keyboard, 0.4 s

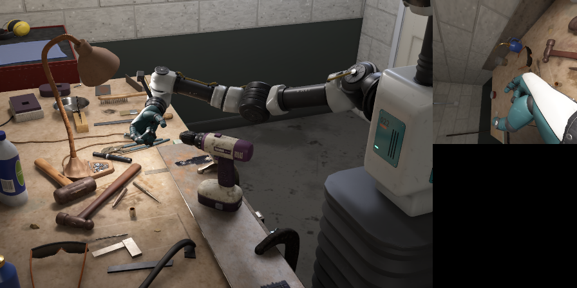R -171 632 1203, 45 -10 -89, -77 45 -44, 40, tips 15 9 124, 15 84 125, 6 44 74, -10 40 66, -22 39 60. Camera 1800, 1 48 88, 100 -1 0

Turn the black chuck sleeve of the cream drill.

> d29 f33 w90 i5 e11 l24 x1
